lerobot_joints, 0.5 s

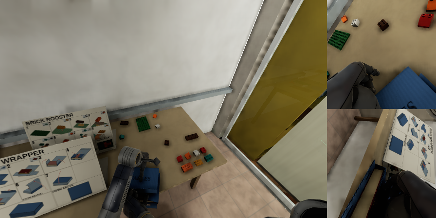R joints 8 -34 -56 103 -53 -22 -37, 291 105 803, 81 -9 -57, 13 99 3, 48, tips 10 5 124, 13 92 125, 5 44 75, -9 41 67, -21 39 59. L joints -31 9 11 106 -4 -93 5, 402 80 806, -25 6 -97, -94 22 25, 76, tips 18 17 121, 15 -106 124, 6 -44 75, -10 -40 66, -21 -39 60. Torso joints 569. Base. Camera 116 -6 1444, 79 -6 -61, -7 -100 0
{"right_j1.pos": 8.2, "right_j2.pos": -34.1, "right_j3.pos": -56.2, "right_j4.pos": 103.4, "right_j5.pos": -53.3, "right_j6.pos": -22.0, "right_j7.pos": -37.2, "right_grip.pos": 50, "right_thumb_x.pos": 9.5, "right_thumb_y.pos": 5.0, "right_thumb_z.pos": 124.3, "right_index_x.pos": 13.0, "right_index_y.pos": 92.5, "right_index_z.pos": 125.3, "right_middle_x.pos": 5.5, "right_middle_y.pos": 43.5, "right_middle_z.pos": 74.9, "right_ring_x.pos": -9.4, "right_ring_y.pos": 40.7, "right_ring_z.pos": 66.7, "right_little_x.pos": -21.2, "right_little_y.pos": 39.4, "right_little_z.pos": 59.5, "left_j1.pos": -31.0, "left_j2.pos": 8.8, "left_j3.pos": 11.4, "left_j4.pos": 106.5, "left_j5.pos": -4.0, "left_j6.pos": -92.9, "left_j7.pos": 5.1, "left_grip.pos": 80, "left_thumb_x.pos": 18.1, "left_thumb_y.pos": 16.9, "left_thumb_z.pos": 121.5, "left_index_x.pos": 15.3, "left_index_y.pos": -105.6, "left_index_z.pos": 123.7, "left_middle_x.pos": 6.1, "left_middle_y.pos": -43.6, "left_middle_z.pos": 74.8, "left_ring_x.pos": -10.5, "left_ring_y.pos": -40.3, "left_ring_z.pos": 66.2, "left_little_x.pos": -21.2, "left_little_y.pos": -38.5, "left_little_z.pos": 59.8, "t1.pos": 568.9, "forward.pos": 0.0, "left.pos": 0.0, "turn_left.pos": 0.0}

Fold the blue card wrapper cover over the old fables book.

{"right_j1.pos": 8.5, "right_j2.pos": -34.2, "right_j3.pos": -56.5, "right_j4.pos": 102.3, "right_j5.pos": -52.1, "right_j6.pos": -24.4, "right_j7.pos": -37.2, "right_grip.pos": 42, "right_thumb_x.pos": 35.0, "right_thumb_y.pos": 6.4, "right_thumb_z.pos": 123.2, "right_index_x.pos": 25.0, "right_index_y.pos": 79.5, "right_index_z.pos": 126.3, "right_middle_x.pos": 6.5, "right_middle_y.pos": 43.5, "right_middle_z.pos": 74.9, "right_ring_x.pos": -9.3, "right_ring_y.pos": 40.8, "right_ring_z.pos": 65.9, "right_little_x.pos": -21.1, "right_little_y.pos": 38.4, "right_little_z.pos": 59.4, "left_j1.pos": -31.0, "left_j2.pos": 8.7, "left_j3.pos": 11.3, "left_j4.pos": 107.6, "left_j5.pos": -4.3, "left_j6.pos": -92.2, "left_j7.pos": 5.2, "left_grip.pos": 59, "left_thumb_x.pos": 18.0, "left_thumb_y.pos": 6.7, "left_thumb_z.pos": 124.3, "left_index_x.pos": 15.2, "left_index_y.pos": -105.1, "left_index_z.pos": 123.6, "left_middle_x.pos": 6.1, "left_middle_y.pos": -43.7, "left_middle_z.pos": 74.9, "left_ring_x.pos": -10.6, "left_ring_y.pos": -40.4, "left_ring_z.pos": 66.3, "left_little_x.pos": -20.9, "left_little_y.pos": -38.4, "left_little_z.pos": 59.7, "t1.pos": 568.0, "forward.pos": -0.3, "left.pos": -0.1, "turn_left.pos": 0.0}
